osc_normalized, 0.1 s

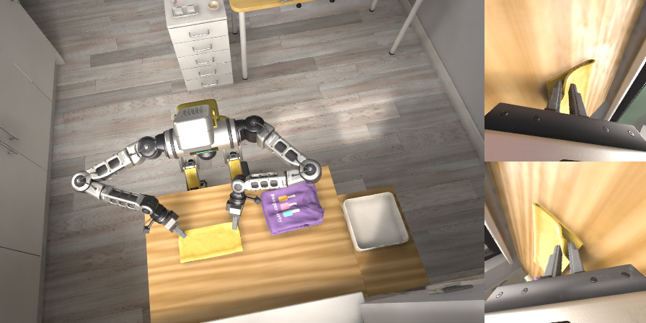R 385 -164 28, 51 43 -74, -57 -47 -67, 14. L 390 68 30, 62 -24 -75, 69 -27 67, 15. Base. Camera 728 98 1459, -40 4 -91, 18 98 -4

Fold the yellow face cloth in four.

[0.000, 0.000, 0.006, 0.002, 0.003, -0.003, 0.72, 0.000, 0.000, 0.006, 0.000, 0.000, 0.000, 0.71, 0.000, 0.000, 0.000]
